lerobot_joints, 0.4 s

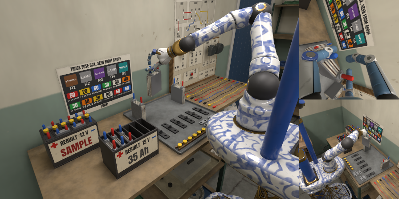R joints 61 44 87 124 54 -28 -32, 620 113 377, 82 31 -48, 54 -69 48, 51, tips 0 -42 146, -1 0 135, -49 29 145. Torso joints 593. Base. Camera -193 747 666, 71 -55 -45, -63 -78 -4
{"j1.pos": 60.9, "j2.pos": 43.7, "j3.pos": 87.1, "j4.pos": 123.6, "j5.pos": 53.8, "j6.pos": -27.9, "j7.pos": -32.1, "grip.pos": 36, "thumb_x.pos": 0.0, "thumb_y.pos": -42.4, "thumb_z.pos": 145.7, "index_x.pos": -0.9, "index_y.pos": -0.3, "index_z.pos": 134.9, "middle_x.pos": -49.2, "middle_y.pos": 28.6, "middle_z.pos": 145.3, "t1.pos": 593.0, "forward.pos": 0.0, "left.pos": 0.0, "turn_left.pos": 0.0}

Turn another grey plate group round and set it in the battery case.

{"j1.pos": 60.3, "j2.pos": 43.4, "j3.pos": 88.7, "j4.pos": 126.1, "j5.pos": 54.3, "j6.pos": -15.7, "j7.pos": -38.6, "grip.pos": 25, "thumb_x.pos": 0.0, "thumb_y.pos": -18.6, "thumb_z.pos": 139.9, "index_x.pos": -1.0, "index_y.pos": -0.3, "index_z.pos": 134.9, "middle_x.pos": -21.1, "middle_y.pos": 4.1, "middle_z.pos": 140.5, "t1.pos": 593.2, "forward.pos": 0.1, "left.pos": 0.0, "turn_left.pos": 0.0}
